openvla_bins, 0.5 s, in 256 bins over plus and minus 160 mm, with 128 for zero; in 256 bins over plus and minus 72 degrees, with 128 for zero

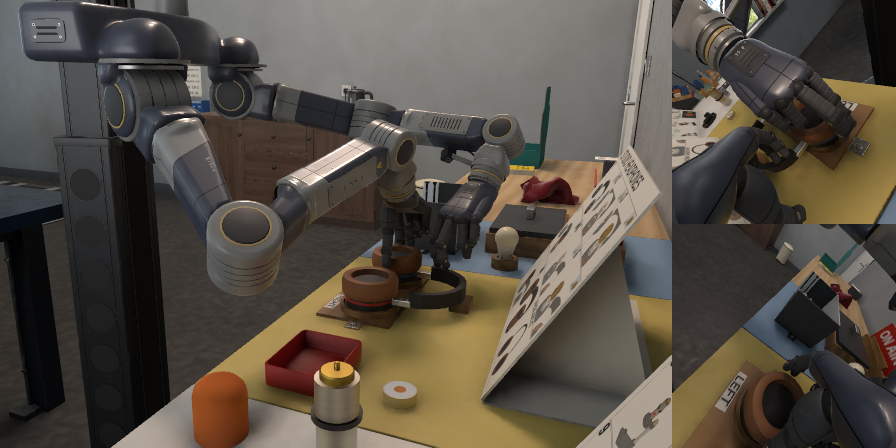R 111 51 1034, -1 97 25, 40 -23 89, 96, tips 15 -12 123, 24 105 124, 6 106 125, -10 40 66, -21 39 60. L 214 58 1024, -1 97 25, 72 -17 68, 62, tips 15 -8 124, 24 -85 125, 6 -85 125, -10 -40 67, -22 -39 60. Base. Camera 373, 1 -97 -26

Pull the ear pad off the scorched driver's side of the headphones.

128 131 129 128 128 128 219 128 142 130 129 118 130 128 120 128 128 129 127 128 129 128 128 136 131 128 128 128 167 128 128 128 128 127 128 128 127 128 128 128 128 128 128 128 128 128 128
